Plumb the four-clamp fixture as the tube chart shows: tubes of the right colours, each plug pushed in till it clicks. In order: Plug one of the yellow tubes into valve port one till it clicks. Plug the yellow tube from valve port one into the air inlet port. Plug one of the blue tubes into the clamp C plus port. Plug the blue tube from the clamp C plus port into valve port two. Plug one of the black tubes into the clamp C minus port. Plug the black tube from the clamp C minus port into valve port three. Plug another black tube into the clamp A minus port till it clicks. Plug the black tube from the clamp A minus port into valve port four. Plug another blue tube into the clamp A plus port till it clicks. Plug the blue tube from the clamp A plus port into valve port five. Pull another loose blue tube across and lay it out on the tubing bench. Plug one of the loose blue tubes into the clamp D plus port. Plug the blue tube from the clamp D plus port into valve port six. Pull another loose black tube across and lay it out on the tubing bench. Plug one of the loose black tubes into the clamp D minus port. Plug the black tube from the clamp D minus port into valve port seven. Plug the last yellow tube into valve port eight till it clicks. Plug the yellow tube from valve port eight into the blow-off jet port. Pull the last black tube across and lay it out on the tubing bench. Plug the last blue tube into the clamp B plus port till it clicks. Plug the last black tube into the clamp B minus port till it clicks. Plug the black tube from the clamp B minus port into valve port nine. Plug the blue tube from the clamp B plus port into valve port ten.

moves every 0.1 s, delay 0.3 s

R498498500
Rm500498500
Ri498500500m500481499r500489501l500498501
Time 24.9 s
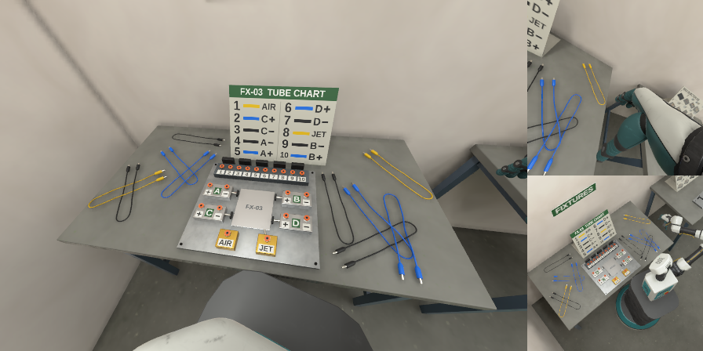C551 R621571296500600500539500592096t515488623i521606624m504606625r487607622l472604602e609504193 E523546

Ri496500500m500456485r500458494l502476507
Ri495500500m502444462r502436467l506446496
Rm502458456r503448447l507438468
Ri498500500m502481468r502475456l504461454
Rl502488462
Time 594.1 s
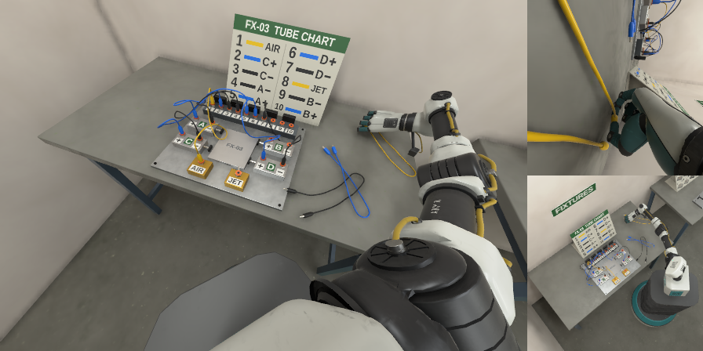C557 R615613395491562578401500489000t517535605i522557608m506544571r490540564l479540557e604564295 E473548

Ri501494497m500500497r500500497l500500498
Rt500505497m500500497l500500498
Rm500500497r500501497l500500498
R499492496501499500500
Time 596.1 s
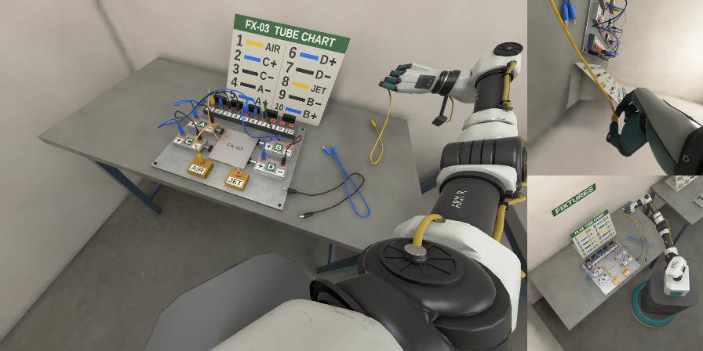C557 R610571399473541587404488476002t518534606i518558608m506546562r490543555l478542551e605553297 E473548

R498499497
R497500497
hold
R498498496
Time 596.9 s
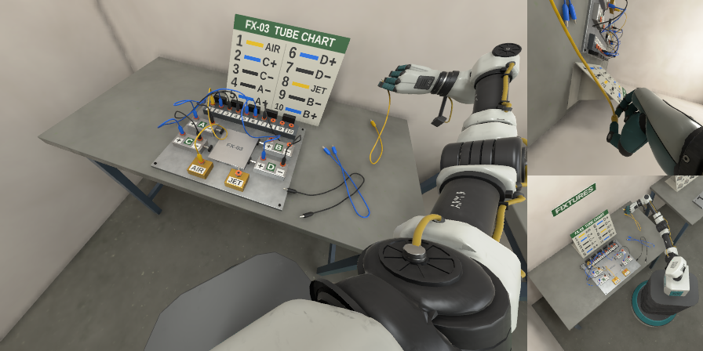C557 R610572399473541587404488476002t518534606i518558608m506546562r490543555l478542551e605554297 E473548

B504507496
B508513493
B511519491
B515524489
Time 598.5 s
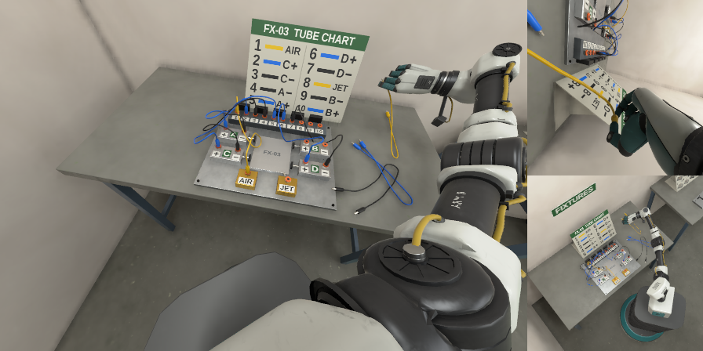C557 R610572399473541587404488476002t518534606i518558608m506546562r490543555l478542551e607554298 E473548

B539561470
B540562469
B539561470
B538559471
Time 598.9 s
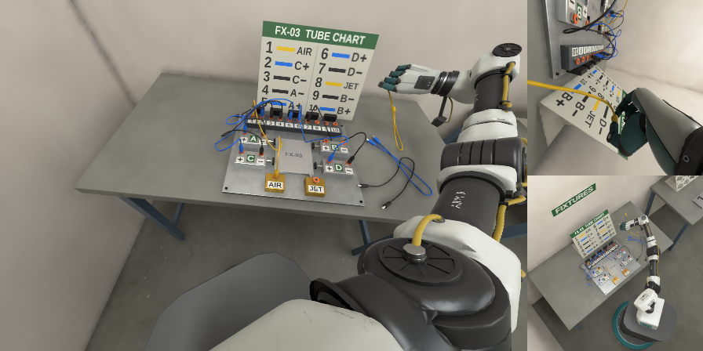C557 R610572399473541587404488476002t517534606i518558608m506546562r490543555l478542551e608554298 E473548

B537558472
B536557472
B535555473
B533551475
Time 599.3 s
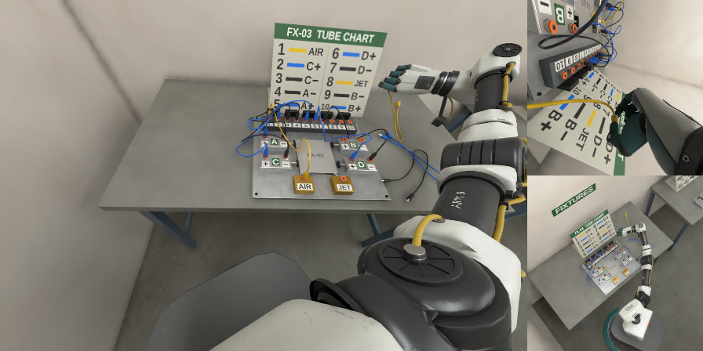C557 R610572399473541587404488476002t517534606i518558608m506546562r490543555l478542551e605554297 E473548

B531548476
B528544478
B525541480
B522536482
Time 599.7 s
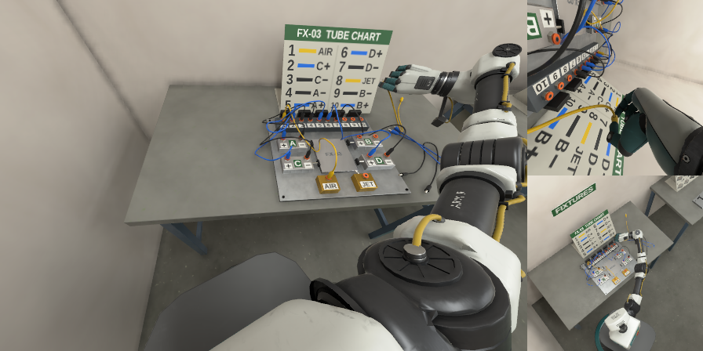C557 R610571399473541587404488476002t517534606i518558608m506546562r490543555l478542551e606554297 E473548

B520532484
B517528487
B514523489
B511517492
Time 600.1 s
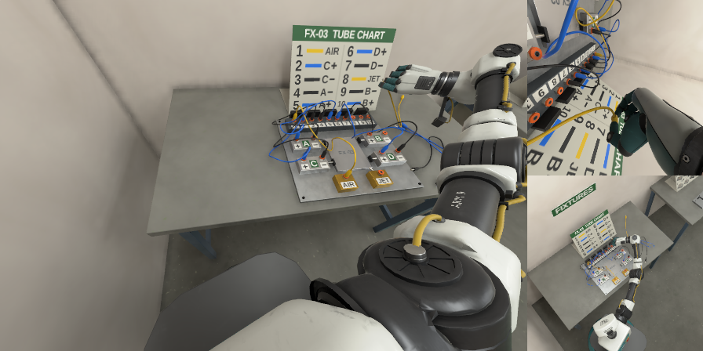C557 R610572399473541587404488476002t517534606i518558608m506546562r490543555l478542551e605554297 E473548

B507512494
B504507497
hold
hold
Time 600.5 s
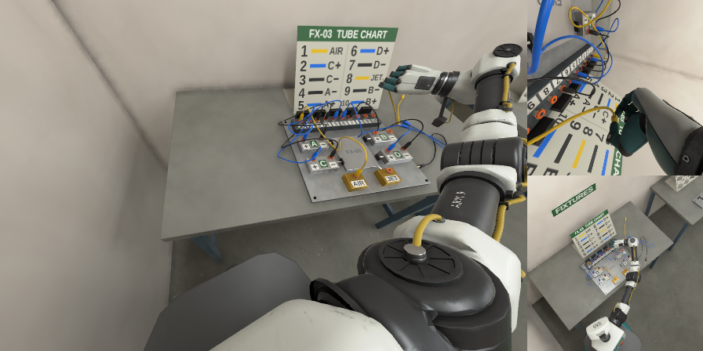C557 R610572398473541587404488476002t517534606i518558608m506546562r490543555l478542551e606554297 E473548

hold
hold
hold
R495497498496502502500
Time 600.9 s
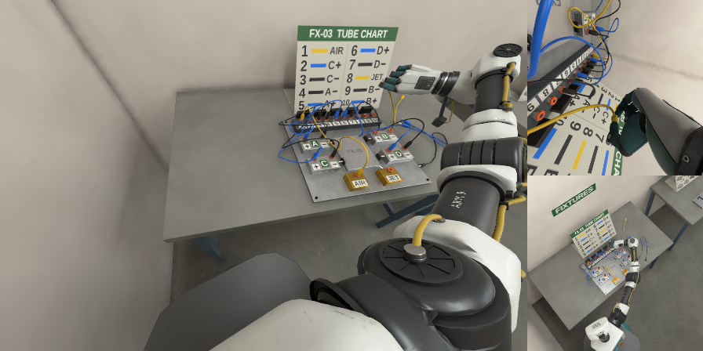C557 R610572399473541587404488476002t517534606i518558608m506546562r490543555l478542551e605554297 E473548

R495497499491505505500
R494498500485508508500
R495498499481510511500
R495497500478513513500
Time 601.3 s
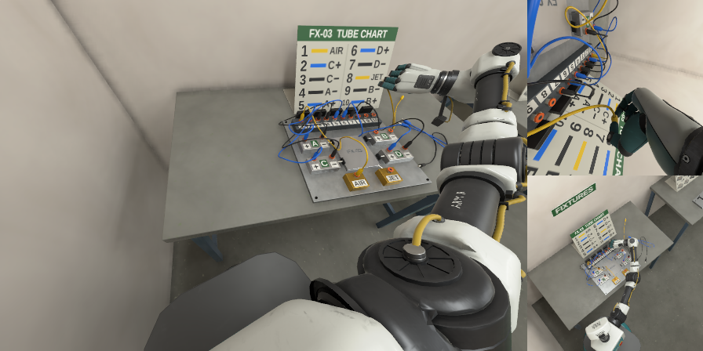C557 R609572399474546585404483480002t517534606i518558608m506546562r490543555l478542551e605554297 E473548

R496497500477514514500
R497498499477515515500
R497499499478515515500
R497500499478516515500
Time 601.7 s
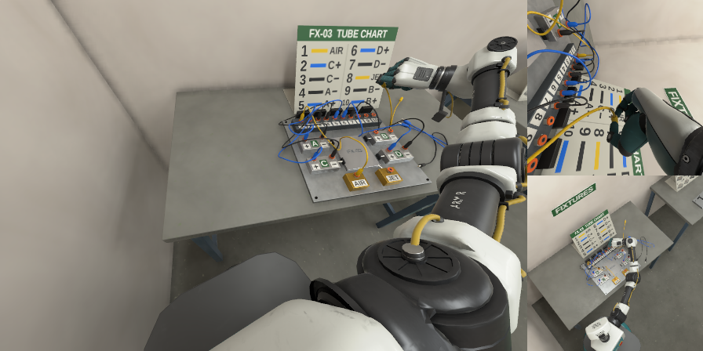C557 R608572400478565573407464503002t517534606i518558608m506546562r490543555l478542551e605554297 E473548

R497501499479516515500
R498501499479517515500
R498502498479517516500
R498503498479517516500
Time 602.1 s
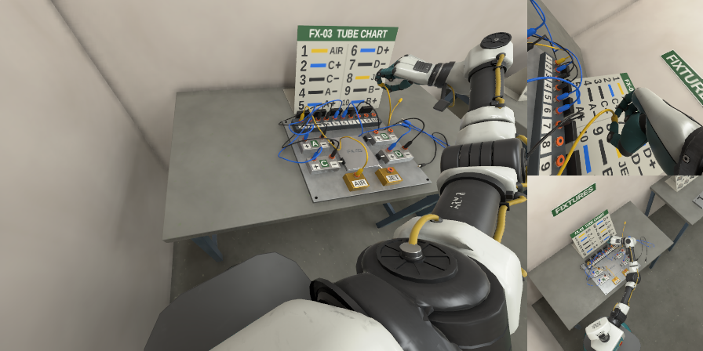C557 R607574400476580554421451536002t517534606i518558608m506546562r490543555l478542551e605554296 E473548

R498503498480517516500
R498504499481517516500
R498505498481518516500
R498506498480518516500
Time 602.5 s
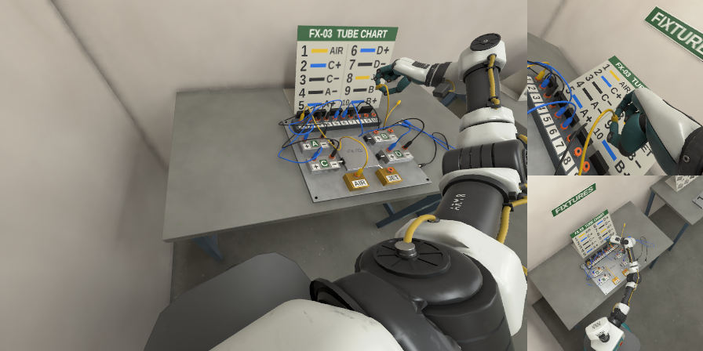C557 R607576400467587536444451567002t517534606i518558608m506546562r490543555l478542551e606554295 E473548

R499506498480518516500
R498507499481518517500
R498509498481518516500
R498510498481518516500
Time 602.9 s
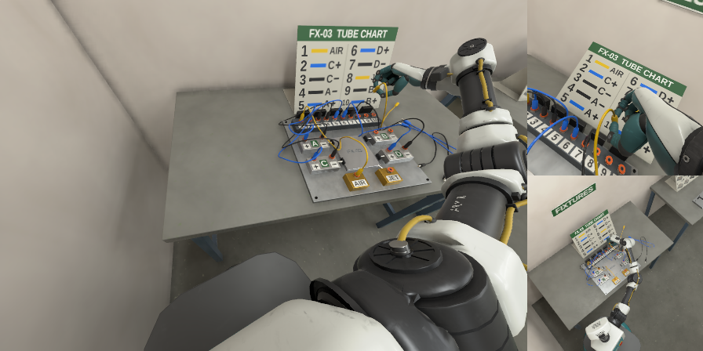C557 R606579400456587523470462588002t517534606i518558608m506546562r490543555l478542551e607554294 E473548

R498513498482517515500
R498522498485514511500
R498530498489509507500
R497530498493505503500
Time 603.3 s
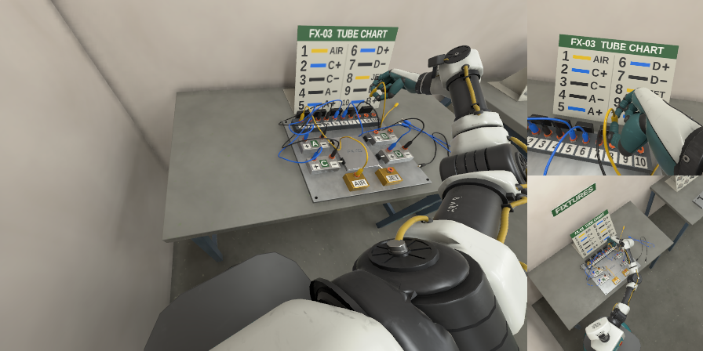C557 R605584400439578513504487599002t517534606i518558608m506546562r490543555l478542551e607557294 E473548

R498524497497503501500
R499514497498502500500
R499506497
R498500497
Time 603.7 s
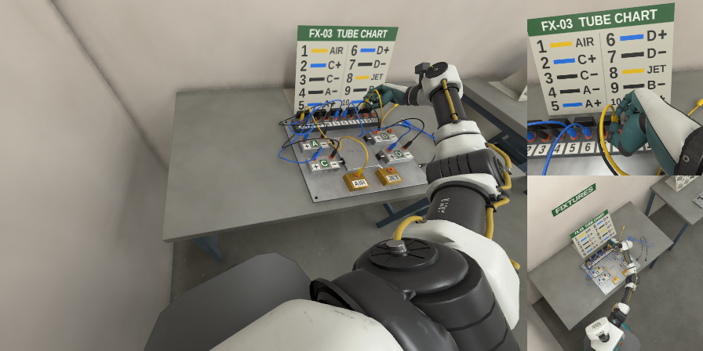C557 R604595400435575509513499599002t517534606i518558608m506546562r490543555l478542551e605562295 E473548

hold
R499498497
hold
hold
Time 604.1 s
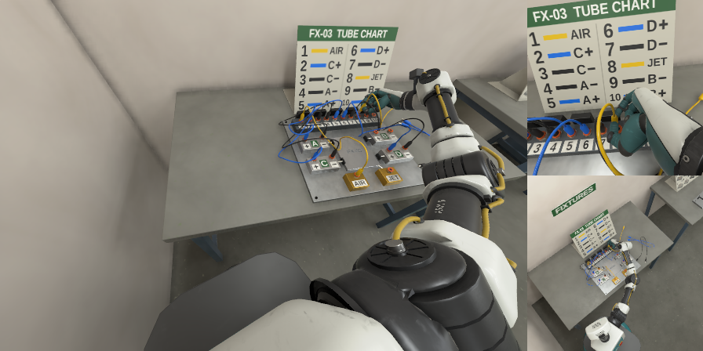C557 R605598400435575509515500599002t517534606i518558608m506546562r490543555l478542551e604563295 E473548

hold
hold
hold
R499497497
R500496497
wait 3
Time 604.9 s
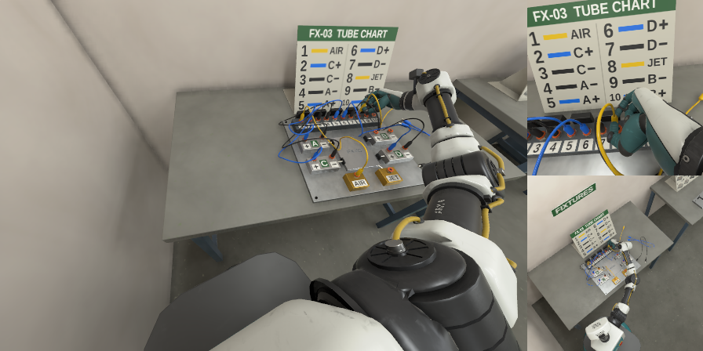C557 R605598400435576509514500599002t517534606i518558608m506546562r490543555l478542551e604563295 E473548

R501500497501501497500
R502502497502501494500
R501502497
R500502497
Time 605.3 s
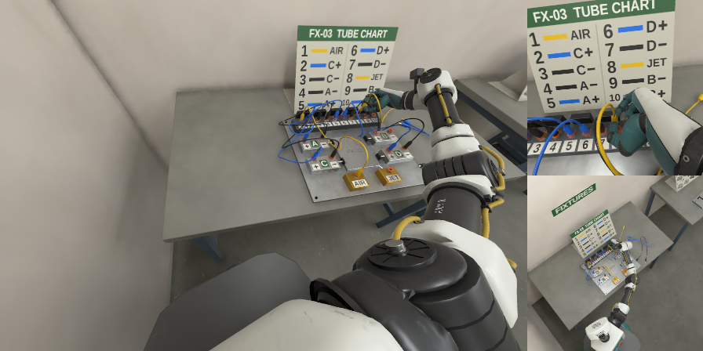C557 R605598400435576509515500599002t517534606i518558608m506546562r490543555l478542551e604563295 E473548

R499501497
hold
hold
hold
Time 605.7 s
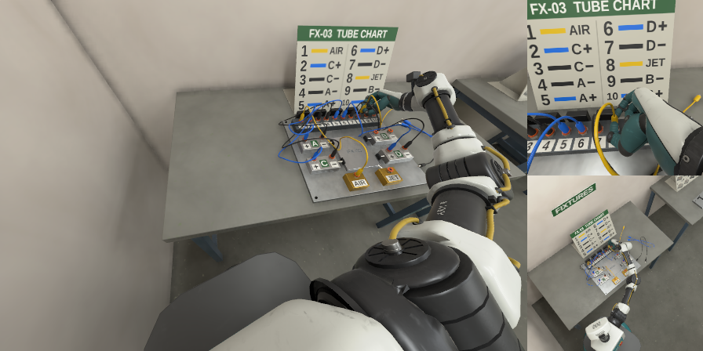C557 R606600400439579511515498599002t517534606i518558608m506546562r490543555l478542551e605563294 E473548

hold
R500498497
R500500497
R499501497
R499501498
R499500498
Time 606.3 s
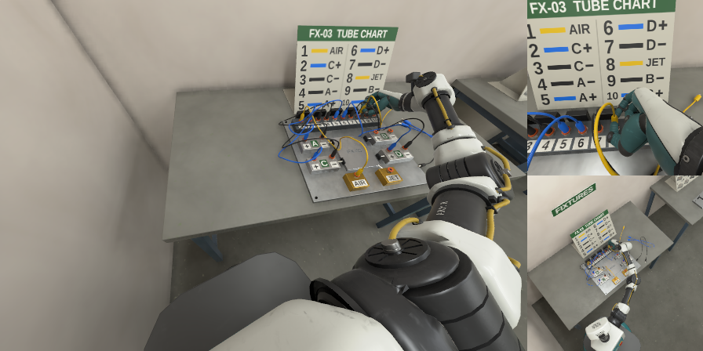C557 R606600400439579511515498599002t517534606i518558608m506546562r490543555l478542551e605563294 E473548

R498500497
R498500496
R499500496t500507497i502491495
R499500497t500509496i502490494
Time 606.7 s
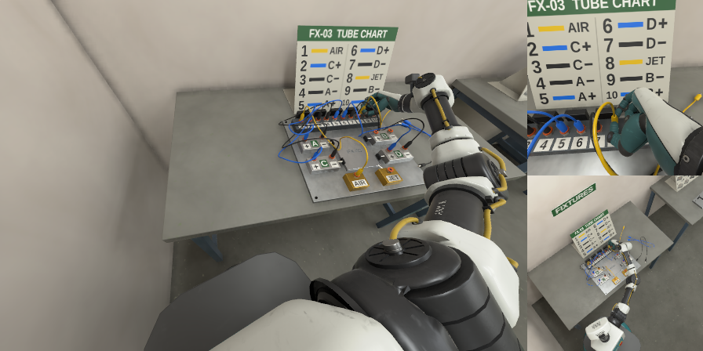C557 R606601400439579511515498599002t517534606i518558608m506546562r490543555l478542551e605564294 E473548

R499500498t500508497i502491495
R499500498t500506498i502492496
R499501497
R499502497t500508497i501491495
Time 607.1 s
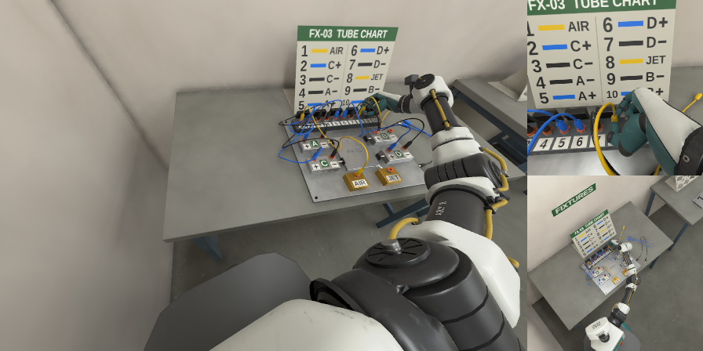C557 R606602400439579511515498599002t517534606i518557608m506546562r490543555l478542551e605564294 E473548

Rt500510495i501490494
Rt501512494i502488493
Rt501514493i503487492
Rt501515492i503486491
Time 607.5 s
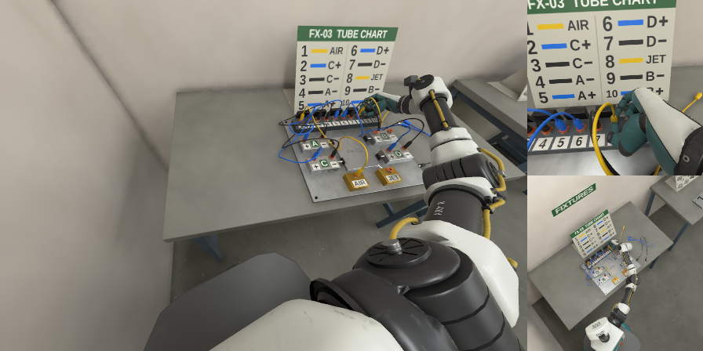C557 R606603400439579511515498599002t517534606i519557608m506546562r490543555l478542551e605564294 E473548

Rt501516491i503485490
Rt502518489i504483488
R498502497t502522487i504480486
R499503498i504480485
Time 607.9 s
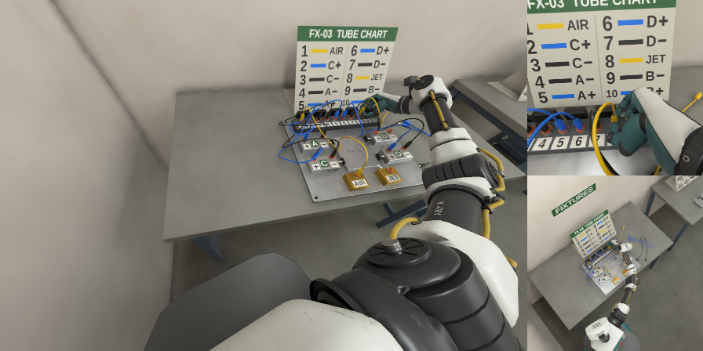C557 R606603400439579511515498599002t517534606i519557608m506546562r490543555l478542551e605564294 E473548

R499506498t503522486
R499507497
R499510497
R499512497
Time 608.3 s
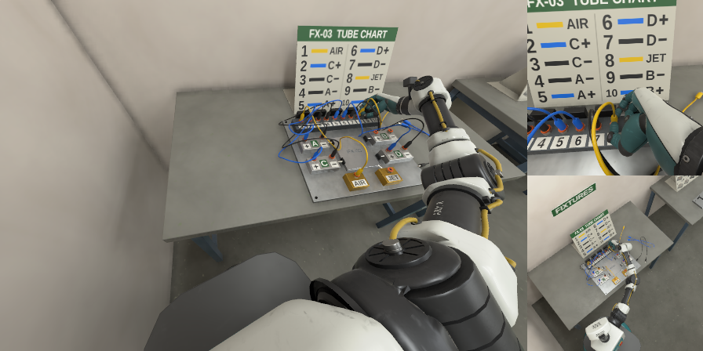C557 R606604400439579511515498599002t517534606i519557608m506546562r490543555l478542551e604565295 E473548

R498512498
R498511498
hold
hold
